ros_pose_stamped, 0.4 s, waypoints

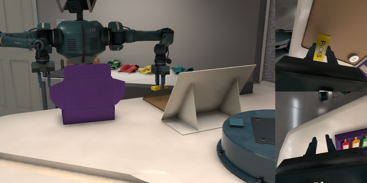R 360 -224 143, 0 1 -100, 1 100 1, 30. L 349 402 90, 1 -1 -100, 93 36 1, 34. Base. Camera 2005 -180 542, -93 25 -27, 26 96 -1
right_pose: {position: {x: 0.3598, y: -0.2243, z: 0.1429}, orientation: {x: 0.005, y: 1.000, z: 0.004, w: 0.000}}
right_gripper: {position: 0.0298}
left_pose: {position: {x: 0.3493, y: 0.4022, z: 0.0900}, orientation: {x: 0.565, y: 0.825, z: 0.000, w: 0.006}}
left_gripper: {position: 0.0340}
base: {forward: 0.0000, left: 0.0000, turn_left: 0.000}

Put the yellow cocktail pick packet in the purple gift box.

right_pose: {position: {x: 0.3604, y: -0.2244, z: 0.1426}, orientation: {x: 0.005, y: 1.000, z: 0.005, w: 0.000}}
left_pose: {position: {x: 0.3957, y: 0.2685, z: 0.1097}, orientation: {x: 0.362, y: 0.932, z: -0.002, w: 0.001}}
left_gripper: {position: 0.0002}
base: {forward: 0.0000, left: 0.0001, turn_left: 0.000}
